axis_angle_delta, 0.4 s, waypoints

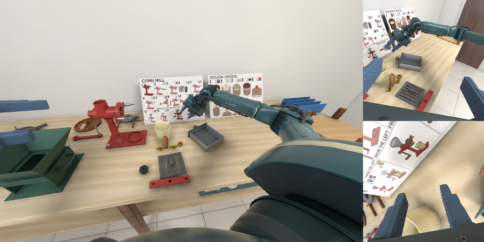R 590 -382 125, 59 16 -79, -62 -53 -58, 46. L 414 94 374, 1 -98 -20, -100 -1 -1, 110. Base. Head -32 36. Camera 103 -47 506, 68 -43 -59, -53 -85 0

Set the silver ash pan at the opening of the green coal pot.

right position: -1.7 -1.1 -0.5; rotation: -0.52 0.48 -0.71 26.1; gripper: 5.4
left position: 0.0 0.0 0.0
base: 0.0 0.0 0.0
